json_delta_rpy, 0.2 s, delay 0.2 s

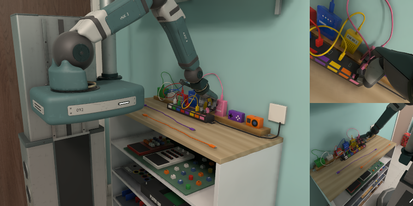R 9 630 35, -13 7 -99, 12 99 5, 4, tips 19 33 106, 18 60 107, 6 45 64. Base. Camera 813 -273 376, -78 58 -24, 60 80 1

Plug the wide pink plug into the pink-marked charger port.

{"arm": {"position": {"x": 0.7, "y": 0.4, "z": -2.0}, "grip": 0.00}}
